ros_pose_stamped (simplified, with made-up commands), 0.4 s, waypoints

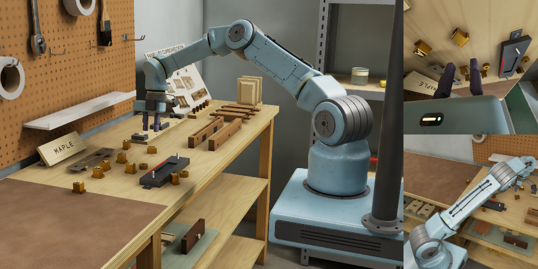R 671 -212 90, -2 20 -98, -100 8 4, 30. Base. Camera -49 1279 551, 33 -90 -28, -94 -35 1
pose: {position: {x: 0.6714, y: -0.2121, z: 0.0898}, orientation: {x: -0.674, y: 0.732, z: 0.079, w: 0.060}}
gripper: {position: 0.0301}
base: {forward: 0.0000, left: 0.0000, turn_left: 0.000}

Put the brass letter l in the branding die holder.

pose: {position: {x: 0.6768, y: -0.2288, z: 0.0746}, orientation: {x: -0.838, y: 0.535, z: 0.093, w: 0.054}}
base: {forward: 0.0000, left: 0.0002, turn_left: 0.000}
